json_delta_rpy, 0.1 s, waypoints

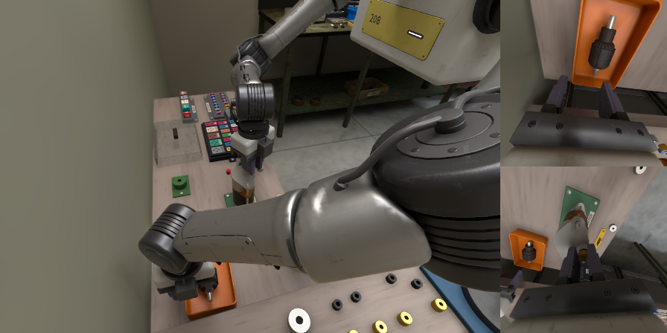R 408 45 177, 0 0 -100, -86 -50 0, 16. L 589 265 101, 0 0 -100, -100 4 0, 50. Base. Camera 542 468 591, -21 -69 -69, -96 27 3

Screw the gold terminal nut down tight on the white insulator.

{"right": {"position": {"x": -0.1, "y": 0.0, "z": -1.7}, "rotation": {"roll": 0.0, "pitch": 0.0, "yaw": -2.2}, "grip": 0.26}, "left": {"position": {"x": 0.1, "y": -0.1, "z": 0.3}, "rotation": {"roll": -0.8, "pitch": -0.3, "yaw": 0.1}}, "base": {"forward": -0.3, "left": 0.0, "turn_left": 0.0}}
